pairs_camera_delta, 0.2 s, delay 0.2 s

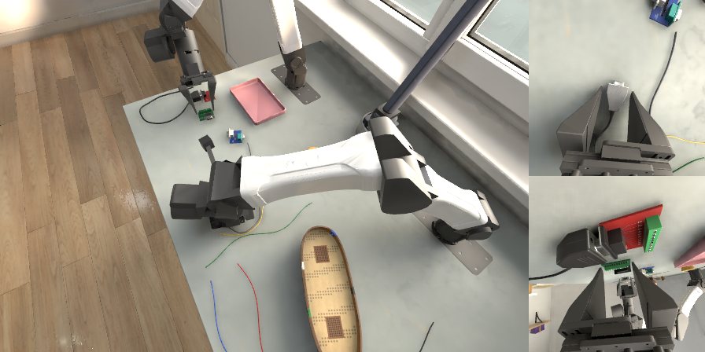R -180 -202 736, 22 93 31, 95 -28 16, 48. L -96 17 615, -11 4 99, 97 -21 12, 46. Camera 558, 2 -50 -87

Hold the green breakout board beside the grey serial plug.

R: position x=+1 y=+1 z=+0 rotation rx=-0.3 ry=+0.2 rz=-0.3 grip=-18 | L: position x=+0 y=+0 z=+0 grip=+1
